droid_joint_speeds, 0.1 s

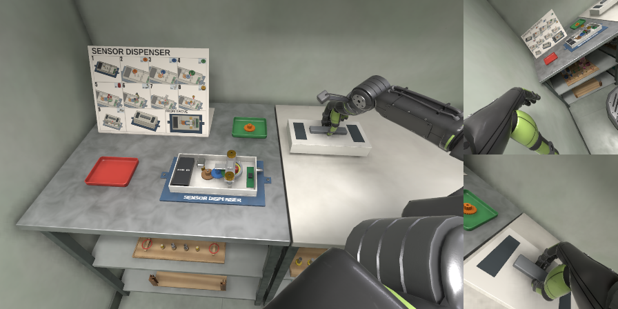R joints 122 103 -126 91 61 -53 37, 376 -658 877, 1 0 -100, 77 -63 1, 23, tips 16 28 124, 23 67 126, 6 67 125, -10 43 56, -22 42 50. L joints -18 67 69 123 105 -106 -8, 267 413 1076, 0 0 -100, -85 53 0, 96, tips 15 12 123, 21 -106 124, 4 -106 125, -13 -107 122, -28 -104 102. Torso joints 379. Base. Head -36 45. Camera 85 -49 1350, 57 -41 -71, -59 -81 0

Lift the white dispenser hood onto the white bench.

[-0.25, -0.08, 0.02, -0.05, 0.01, 0.20, 0.12, 0.92, 0.000, 0.000, 0.000, 0.000, 0.000, 0.000, 0.000, 0.000, 0.000, 0.000, 0.000, 0.000, 0.000, 0.000, 0.000, 0.00, 0.01, 0.00, 0.00, 0.00, 0.00, 0.00, 0.00, 0.000, 0.000, 0.000, 0.000, 0.000, 0.000, 0.000, 0.000, 0.000, 0.000, 0.000, 0.000, 0.000, 0.000, 0.000, -0.002, 0.000, 0.000, 0.00, 0.00, 0.00]
